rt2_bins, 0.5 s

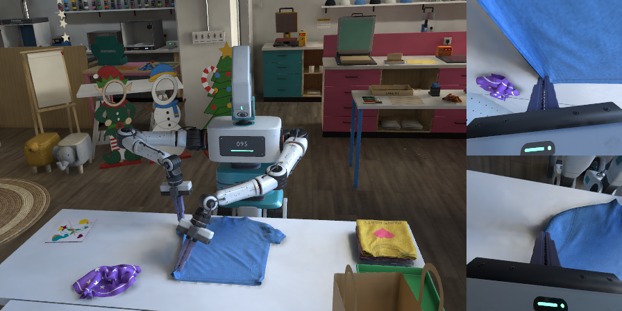R 310 -258 804, 4 8 -100, 2 100 8, 2. L 644 -175 791, 47 -37 -80, 19 93 -32, 4. Base. Camera 1928 264 1725, -92 -16 -35, -15 99 -4

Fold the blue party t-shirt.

0 124 111 127 126 130 130 255 125 114 128 116 130 121 243 128 128 128
